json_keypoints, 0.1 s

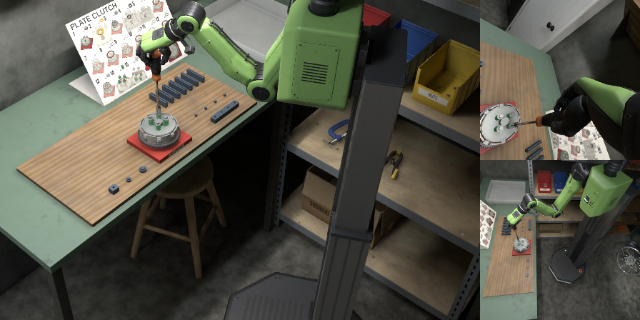R 530 -228 1165, 12 -34 -93, 97 25 3, 24, tips 15 25 124, 23 60 125, 6 68 125, -10 42 56. Base. Camera -8 1325 2317, 12 -72 -69, -98 -20 4
{"arm": {"points": [515.9, -186.7, 1276.9, 509.3, -233.4, 1164.5, 551.6, -222.6, 1166.0], "thumb": [15.3, 25.1, 124.4], "index": [23.5, 59.7, 125.4], "middle": [5.9, 67.7, 125.1], "ring": [-9.8, 42.0, 56.2]}, "base": [0.0, 0.0, 0.000]}

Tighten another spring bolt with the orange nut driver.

{"arm": {"points": [520.1, -175.9, 1285.2, 523.0, -220.6, 1173.0, 550.4, -212.4, 1174.1], "thumb": [17.3, 40.1, 120.4], "index": [22.6, 52.4, 123.6], "middle": [5.9, 59.9, 122.2], "ring": [-10.8, 42.8, 55.6]}}
